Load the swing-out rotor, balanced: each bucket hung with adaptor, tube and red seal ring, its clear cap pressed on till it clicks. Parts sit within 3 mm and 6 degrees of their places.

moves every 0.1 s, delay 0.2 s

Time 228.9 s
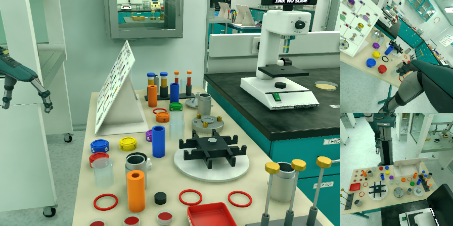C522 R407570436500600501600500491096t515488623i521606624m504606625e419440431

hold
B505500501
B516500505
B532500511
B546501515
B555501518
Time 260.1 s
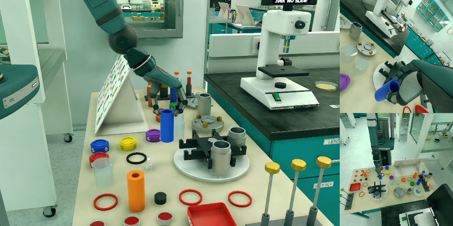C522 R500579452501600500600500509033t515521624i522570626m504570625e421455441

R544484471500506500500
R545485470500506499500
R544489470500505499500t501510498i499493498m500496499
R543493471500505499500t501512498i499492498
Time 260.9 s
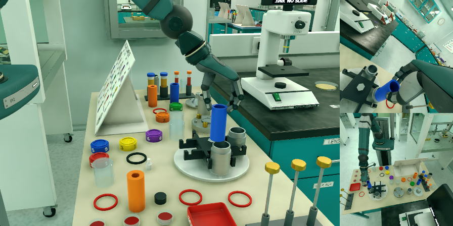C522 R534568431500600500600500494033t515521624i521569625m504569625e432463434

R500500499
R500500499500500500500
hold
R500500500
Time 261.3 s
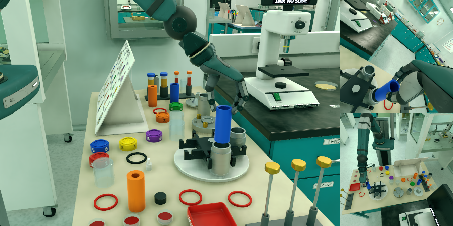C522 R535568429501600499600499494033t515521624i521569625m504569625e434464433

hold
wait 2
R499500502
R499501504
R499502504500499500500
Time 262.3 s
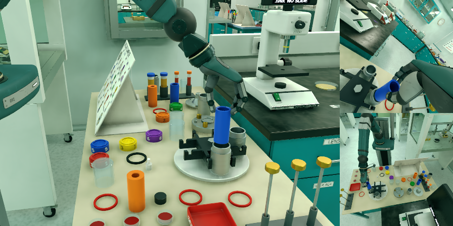C522 R535570431501600499600499494033t515521624i521569625m504569625e434465433

R500507500
hold
hold
hold
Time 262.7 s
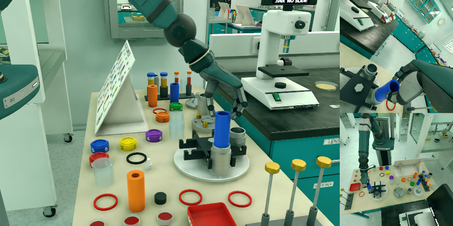C522 R535573431501600499600499494033t515521624i521569625m504569625e436466433

R499506499501502500500
R500513498502503500500
R500520497503504500500
R500524498502504499500
R499527499
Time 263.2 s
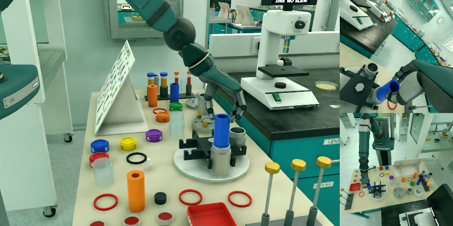C522 R535576430501600501600499492033t515521624i521569625m504569625e438468433

R499527499500501500500
R500522499
R500516500500500500500
R500509500
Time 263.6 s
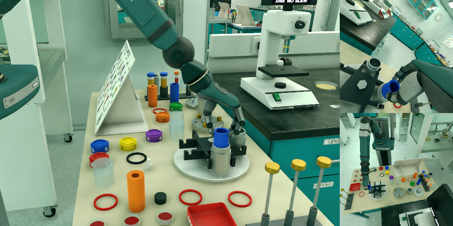C522 R535586430501600503599499489033t515521624i521569625m504569625e442472432

R500505500
hold
hold
hold
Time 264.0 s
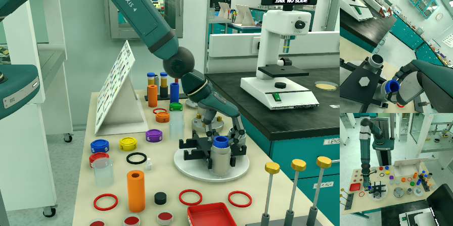C522 R535591430501600503599499489033t515521624i521569625m504569625e444475432

Rt500506499i499496499m501498500
R500501500t499500500i500499500m500499500
Rt500498500i500502500m500502500
R499499500t500496500i500504500m500504500
R499492500t500492500i500510500m500510500
R497484499i500510500m500509500
R489479493500501500500t500496500i500506500m500506500
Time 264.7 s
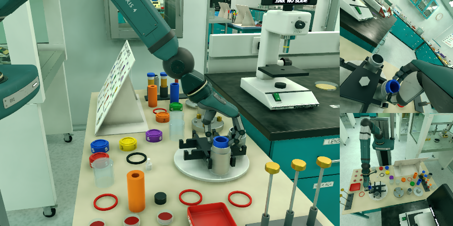C522 R535591430501600503599499489039t515518624i521572625m504573625e444475432

R479479486500503500500
R468486479500504500500t500501500
R460496474499505501500
R457503472499505501500
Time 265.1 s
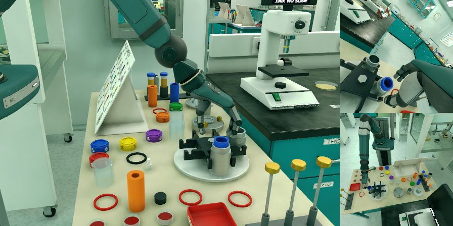C522 R529583426502600503599498486052t515513624i521580626m504580625e439469431

R457505471499506501500
R456506470499506501500
R456506470499507501500
R456506470499507501500
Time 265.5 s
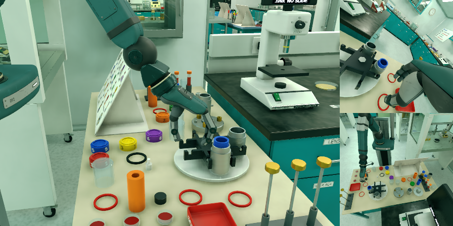C522 R511584415502600502598499478051t515514624i521580626m504580625e430462427

R456506471499508501500
R457507471499508501500
R460508472499508501500
R469508478500506501500
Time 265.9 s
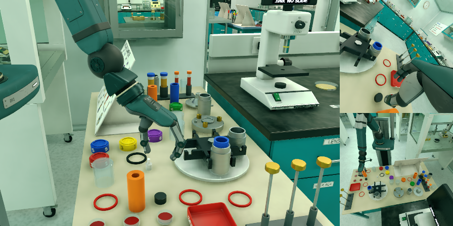C522 R493586404501600500595499468051t515514624i521580626m504580625e423457423

R479507485500504501500
R490504492500502501500
hold
R499500498
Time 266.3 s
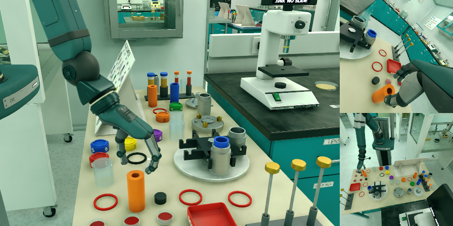C522 R482589396501600500592499460051t515514624i521580626m504580625e420456419

hold
hold
R500504500
R500509499500500500500
R500512499
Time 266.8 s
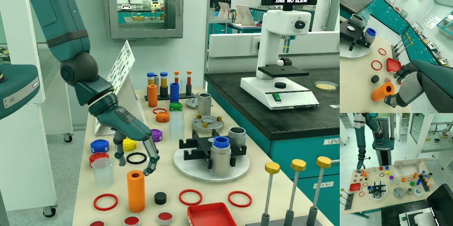C522 R481589395500600500592500460051t515514624i521580626m504580625e420456418

R500512500t500505500i500495500m500495500
R500510500
R500508500t500505500i500495500m500495500
R500505500t500504500i500494500m500495500
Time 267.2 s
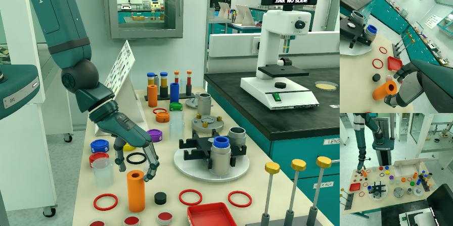C522 R481593395500600500592500460050t515514624i521579626m504579625e423459417

R500503500t500504500i500494500m500495500
Rt500504500i500494500m500495500
Rt500499500i500494500m500495500
Rt500499500i500499500m500495500
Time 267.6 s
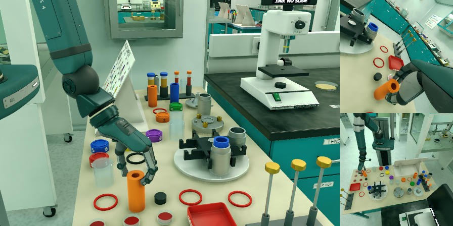C522 R481596395500600500592500460037t515520625i521572626m504572625e425461416

Rt500502500i500498500m500499500
R500499500t501510499i500496499
R501493501t501515497i500493498m500499499
R503484503500499500500t501516496i499490497m501496498
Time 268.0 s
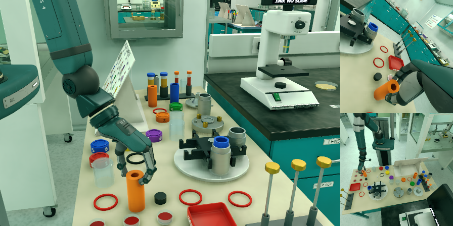C522 R481596395500600500592500460036t515518625i521570626m504568626e425461416

R508471507500498500500t501514497
R514462511500496500500t501514497i499488497m500494498
R520461516500494500500
R526466521500493500500
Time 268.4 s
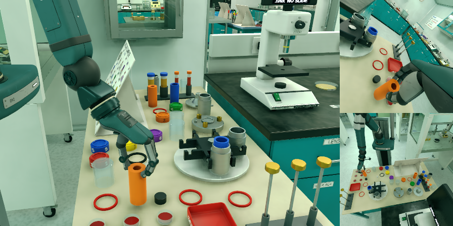C522 R483590397500600500592500461033t515521624i521570625m504569625e421457419

R532474526500492500500
R536480530500491500500
R539484533500491500500
R539486533500491500500
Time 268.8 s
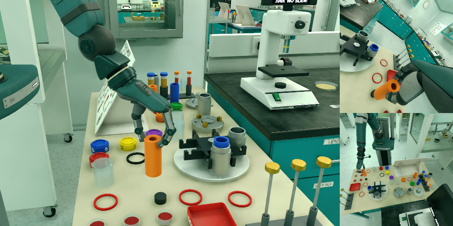C522 R493576404500600499596500470032t515521624i521569625m503568625e414452425

R539486533500492500500
R539486533500492499500
R539486534500492499500
R538487534500493499500
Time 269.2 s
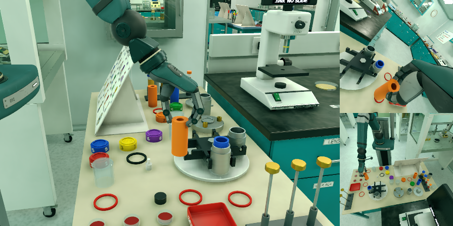C522 R509569417499600499599500483032t515521624i521569625m503568625e419454429

R539490533500493500500
R540494534500494500500
R540500534500494499500
R539503533500494499500
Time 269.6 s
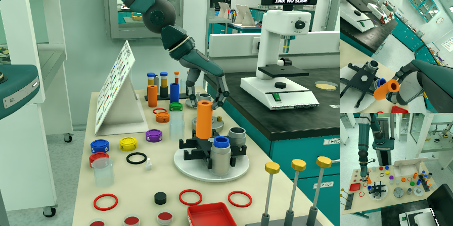C522 R525564430500600499600500494032t515521624i521569625m503568625e426458433

R538506532500495499500
R536509531500495499500
R528509524500496499500
R519506517
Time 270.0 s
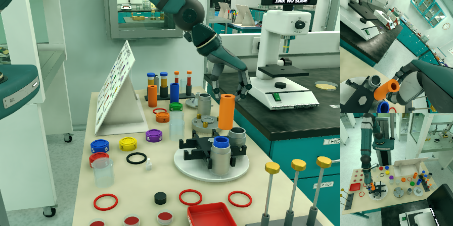C522 R541565443500600499600500503032t515521624i521569625m503568625e437467438

R509503508
hold
hold
hold
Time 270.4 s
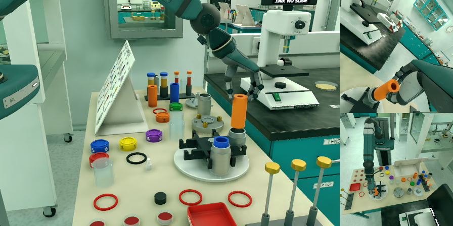C522 R550568451500600499600500506032t515521624i521569625m503568625e444474441

R500499500500500500500
hold
hold
hold
R499502501
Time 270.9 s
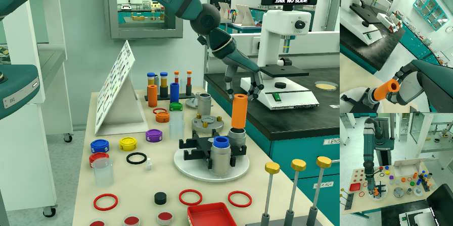C522 R550568451500600500600500506032t515521624i521569625m503568625e444474441

R499505502
R499507502
R500508501
R500508500t500515497
R500508500
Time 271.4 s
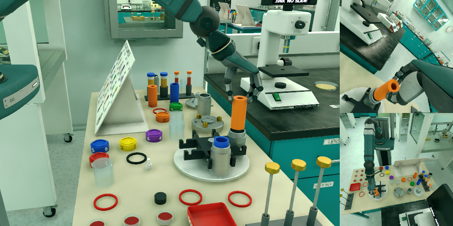C522 R550570451500600500600500507032t515521624i521569625m503568625e444475441

hold
hold
hold
hold
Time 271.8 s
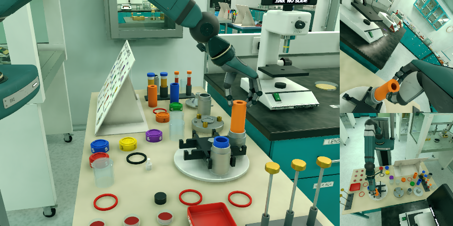C522 R550573451500600500600500507032t515521624i521569625m503568625e445476441

R500500500
R500503499
R500509499
R500516500
R500522500501501500500
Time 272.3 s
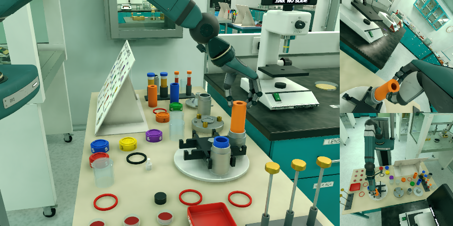C522 R550574451500600500600500507032t515521624i521569625m503568625e446477441

R499526500
R499527499
R500525500
R500519500
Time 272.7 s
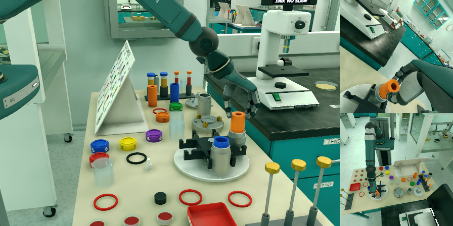C522 R550583451500600500600500505032t515521624i521569625m503568625e448480441

R500512500
R499506500
R500503500
hold
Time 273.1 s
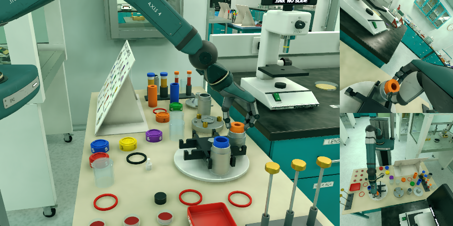C522 R550591451500600500600500506032t514521624i521569625m503568625e451485441

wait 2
R500501500t501507499i500495499m500498499
Rt499500500i500499500m500499500
Rt500498500i500502500m500502500
R499499500t500496500i500504500m500504500
R499493502500499500500t501492500i500511500m500511500
R498487506499498499500t501493500m501511500
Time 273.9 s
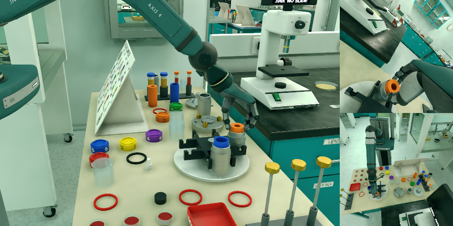C522 R550591451500600500600500506035t514519624i521570626m503569625e451485441

R494484519499495499500t501497500i500506500m501507500
R490485533498492500500t500508500i500495500m501495500
R486491546497488500500t500508500i500495500m500495500
R484495552497486499500i500495500m500495500
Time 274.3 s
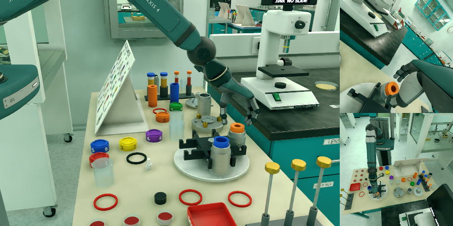C522 R549587455501600500600499509052t515513624i521580626m504580625e449482443

R482498555497486499500t500501500m500499500
R482498556497486499500t500504499i500496499m500498499
R482498557497486499500t500502500i500497500m500497500
R483498556497486498500t500504500i500496500m500498500
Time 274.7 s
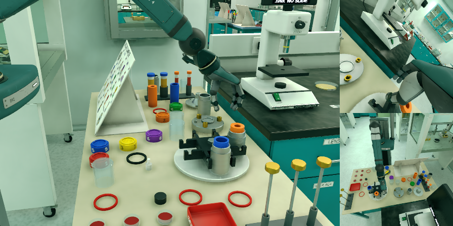C522 R543584474503600495596498527039t515520624i521575626m504575625e446479451

R482498556497485498500t500500501i500499500
R482499556497486498500t500499500m500499500
R482499557497486498500
R481499557497486498500
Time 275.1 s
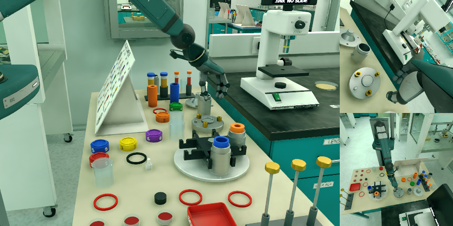C522 R536583497507599491588498547033t515523624i521571625m504572625e442478460

R481498556497486498500
R482497555498486498500
R482498556498486498500
R481499556498487498500
